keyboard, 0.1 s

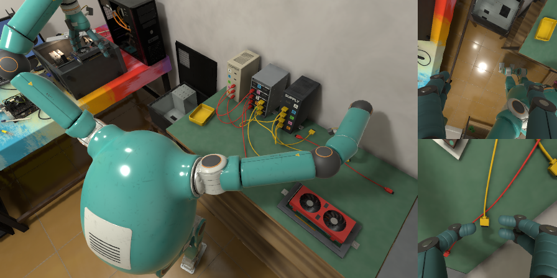R 534 854 595, 12 99 -1, 9 0 100, 34, tips 0 -26 130, 12 25 131, -12 25 131. L -483 502 853, 0 100 0, 91 0 -41, 126, tips 0 75 145, 12 -74 147, -12 -74 147. Base. Camera 1722, -3 79 62, 100 4 0

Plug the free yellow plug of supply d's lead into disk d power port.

R> d12 f10 s3 e1
